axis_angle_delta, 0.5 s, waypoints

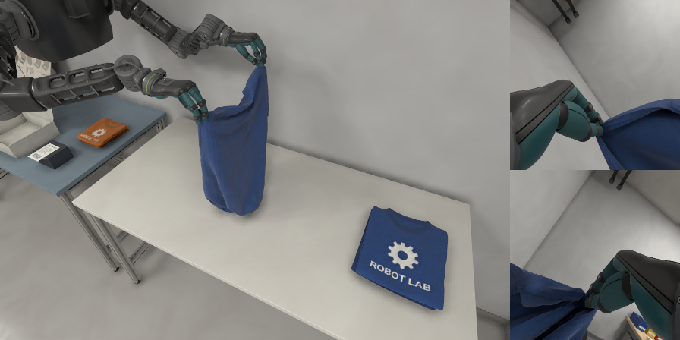R 778 -218 1330, 64 0 -77, 77 0 64, 0, tips 17 40 125, 22 52 126, 8 51 126, -12 47 121. L 779 134 1338, 65 -1 -76, -76 -1 -65, 0, tips 16 -44 124, 22 -53 126, 4 -46 124, -13 -47 122. Base. Camera 1195 -740 1745, -33 65 -69, 90 44 0

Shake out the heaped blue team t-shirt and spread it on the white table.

right position: 0.0 0.0 0.2; thumb: 0.3 4.0 -2.2; index: -0.4 -2.6 -1.3; middle: -0.3 -1.3 -0.7; ring: 0.0 0.0 0.0
left position: 0.0 0.0 0.3; thumb: 0.4 -3.7 -2.1; index: -0.4 2.6 -1.3; middle: 0.1 0.7 -0.4; ring: 0.0 0.0 0.0
base: 0.0 0.0 0.0
